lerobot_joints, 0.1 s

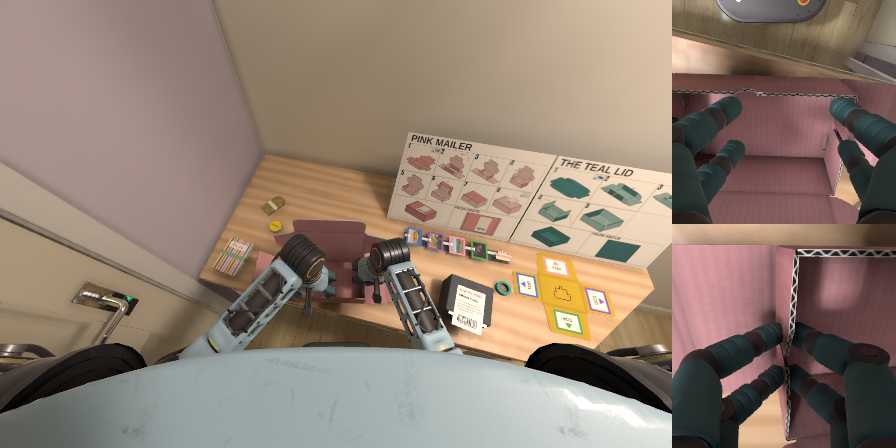R joints -11 -3 -18 97 1 -81 -73, 352 -87 49, 8 15 -98, 0 99 16, 0, tips 19 -6 128, 19 7 129, -19 7 131, -19 -6 130. L joints -4 10 -41 111 6 -101 -48, 299 58 118, 0 -2 -100, 2 100 -2, 60, tips 18 39 131, 19 -37 131, -19 -38 131, -19 51 133. Torso joints 871. Base. Head 0 60. Camera 119 -1 774, 50 0 -87, 0 -100 0
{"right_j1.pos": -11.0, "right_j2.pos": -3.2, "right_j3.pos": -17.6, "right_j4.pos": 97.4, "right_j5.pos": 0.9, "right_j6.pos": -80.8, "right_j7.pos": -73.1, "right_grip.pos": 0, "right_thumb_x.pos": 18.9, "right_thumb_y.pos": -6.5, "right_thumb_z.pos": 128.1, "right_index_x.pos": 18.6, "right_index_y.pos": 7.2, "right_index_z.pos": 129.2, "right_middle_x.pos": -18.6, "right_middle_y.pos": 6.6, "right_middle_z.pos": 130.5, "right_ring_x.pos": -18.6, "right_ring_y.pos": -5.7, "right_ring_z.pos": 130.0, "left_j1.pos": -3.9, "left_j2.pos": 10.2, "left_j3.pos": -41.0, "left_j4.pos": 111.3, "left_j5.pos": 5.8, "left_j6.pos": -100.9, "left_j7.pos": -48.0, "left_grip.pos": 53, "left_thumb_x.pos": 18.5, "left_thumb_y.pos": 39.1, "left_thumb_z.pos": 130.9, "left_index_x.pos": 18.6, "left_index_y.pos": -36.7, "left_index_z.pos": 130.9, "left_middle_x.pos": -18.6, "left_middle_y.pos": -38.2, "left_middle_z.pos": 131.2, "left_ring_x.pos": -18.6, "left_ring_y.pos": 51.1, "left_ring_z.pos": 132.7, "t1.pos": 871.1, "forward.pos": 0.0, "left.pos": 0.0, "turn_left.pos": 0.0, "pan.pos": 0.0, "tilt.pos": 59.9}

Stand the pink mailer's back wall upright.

{"right_j1.pos": -10.5, "right_j2.pos": -3.4, "right_j3.pos": -17.4, "right_j4.pos": 96.3, "right_j5.pos": 1.3, "right_j6.pos": -81.6, "right_j7.pos": -73.2, "right_grip.pos": 0, "right_thumb_x.pos": 18.7, "right_thumb_y.pos": 4.9, "right_thumb_z.pos": 122.3, "right_index_x.pos": 18.6, "right_index_y.pos": -7.0, "right_index_z.pos": 122.2, "right_middle_x.pos": -18.6, "right_middle_y.pos": -29.6, "right_middle_z.pos": 102.0, "right_ring_x.pos": -18.6, "right_ring_y.pos": 29.0, "right_ring_z.pos": 103.2, "left_j1.pos": -3.9, "left_j2.pos": 15.4, "left_j3.pos": -31.4, "left_j4.pos": 118.1, "left_j5.pos": 13.2, "left_j6.pos": -105.0, "left_j7.pos": -54.2, "left_grip.pos": 53, "left_thumb_x.pos": 18.5, "left_thumb_y.pos": 38.3, "left_thumb_z.pos": 131.2, "left_index_x.pos": 18.6, "left_index_y.pos": -37.6, "left_index_z.pos": 131.4, "left_middle_x.pos": -18.6, "left_middle_y.pos": -38.6, "left_middle_z.pos": 131.2, "left_ring_x.pos": -18.6, "left_ring_y.pos": 45.1, "left_ring_z.pos": 130.9, "t1.pos": 871.3, "forward.pos": 0.0, "left.pos": 0.0, "turn_left.pos": 0.0, "pan.pos": 0.0, "tilt.pos": 59.9}
